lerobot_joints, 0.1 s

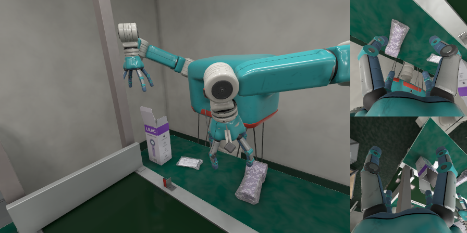R joints 114 49 -78 88 115 -97 -26, 468 -130 301, 0 0 -100, 0 100 0, 126, tips 0 -73 123, 72 0 123, 0 72 123, -72 0 123. L joints 90 76 -81 101 -63 94 43, 413 323 162, -30 -8 -95, 96 -2 -30, 105, tips 0 60 123, 59 0 124, 0 -59 124, -59 0 124. Torso joints 339. Base. Camera 768 594 435, -52 -78 -35, -81 58 -7
{"right_j1.pos": 113.7, "right_j2.pos": 49.2, "right_j3.pos": -77.8, "right_j4.pos": 87.8, "right_j5.pos": 115.1, "right_j6.pos": -97.3, "right_j7.pos": -25.8, "right_grip.pos": 100, "right_thumb_x.pos": 0.0, "right_thumb_y.pos": -72.5, "right_thumb_z.pos": 123.2, "right_index_x.pos": 72.4, "right_index_y.pos": 0.0, "right_index_z.pos": 123.3, "right_middle_x.pos": 0.0, "right_middle_y.pos": 72.4, "right_middle_z.pos": 123.3, "right_ring_x.pos": -72.4, "right_ring_y.pos": 0.0, "right_ring_z.pos": 123.3, "left_j1.pos": 90.2, "left_j2.pos": 76.3, "left_j3.pos": -80.9, "left_j4.pos": 101.5, "left_j5.pos": -63.2, "left_j6.pos": 93.6, "left_j7.pos": 42.8, "left_grip.pos": 83, "left_thumb_x.pos": 0.0, "left_thumb_y.pos": 59.6, "left_thumb_z.pos": 123.4, "left_index_x.pos": 58.8, "left_index_y.pos": 0.0, "left_index_z.pos": 123.6, "left_middle_x.pos": 0.0, "left_middle_y.pos": -58.8, "left_middle_z.pos": 123.6, "left_ring_x.pos": -58.8, "left_ring_y.pos": 0.0, "left_ring_z.pos": 123.6, "t1.pos": 338.8, "forward.pos": 0.0, "left.pos": 0.0, "turn_left.pos": 0.0}

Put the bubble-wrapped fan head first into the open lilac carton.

{"right_j1.pos": 113.7, "right_j2.pos": 49.2, "right_j3.pos": -77.8, "right_j4.pos": 87.7, "right_j5.pos": 115.1, "right_j6.pos": -97.3, "right_j7.pos": -25.8, "right_grip.pos": 100, "right_thumb_x.pos": 0.0, "right_thumb_y.pos": -72.5, "right_thumb_z.pos": 123.2, "right_index_x.pos": 72.3, "right_index_y.pos": 0.0, "right_index_z.pos": 123.3, "right_middle_x.pos": 0.0, "right_middle_y.pos": 72.3, "right_middle_z.pos": 123.3, "right_ring_x.pos": -72.3, "right_ring_y.pos": 0.0, "right_ring_z.pos": 123.3, "left_j1.pos": 89.3, "left_j2.pos": 77.0, "left_j3.pos": -83.4, "left_j4.pos": 102.0, "left_j5.pos": -61.2, "left_j6.pos": 93.7, "left_j7.pos": 59.0, "left_grip.pos": 84, "left_thumb_x.pos": 0.0, "left_thumb_y.pos": 60.1, "left_thumb_z.pos": 123.1, "left_index_x.pos": 59.5, "left_index_y.pos": 0.0, "left_index_z.pos": 123.4, "left_middle_x.pos": 0.0, "left_middle_y.pos": -59.4, "left_middle_z.pos": 123.5, "left_ring_x.pos": -59.5, "left_ring_y.pos": 0.0, "left_ring_z.pos": 123.4, "t1.pos": 338.8, "forward.pos": 0.3, "left.pos": 0.0, "turn_left.pos": 0.0}
